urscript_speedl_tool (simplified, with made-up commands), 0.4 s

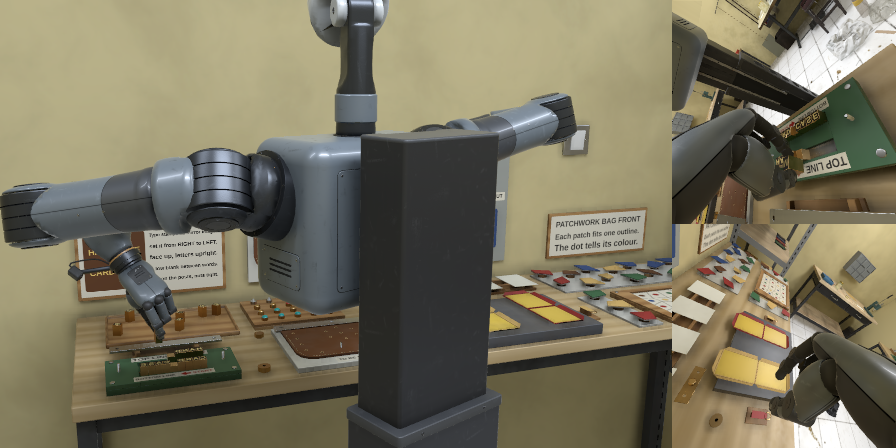R 221 355 1588, 0 100 1, 100 1 -3, 12, tips 16 26 123, 25 66 125, 6 44 75, -13 40 67. L -350 498 1344, 25 93 27, -68 -3 74, 5, tips 16 -31 123, 25 -60 124, 6 -45 64, -13 -42 57. Base. Camera 578, 0 21 98, 100 0 0

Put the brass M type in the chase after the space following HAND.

right: speedl(in_tool([0.000, 0.000, 0.000, 0.00, 0.00, 0.00]), a=5)
right: rq_move(221)
right: set_thumb([0.000, 0.000, 0.000])
right: set_index([0.000, 0.000, 0.000])
right: set_middle([0.000, 0.000, 0.000])
right: set_ring([0.000, 0.000, 0.000])
left: speedl(in_tool([0.040, -0.043, 0.026, 0.06, -0.01, 0.21]), a=5)
left: rq_move(255)
left: set_thumb([0.000, 0.000, 0.000])
left: set_index([0.000, 0.000, 0.000])
left: set_middle([0.000, 0.000, 0.000])
left: set_ring([0.000, 0.000, 0.000])
set_base([0.000, 0.000, 0.000])
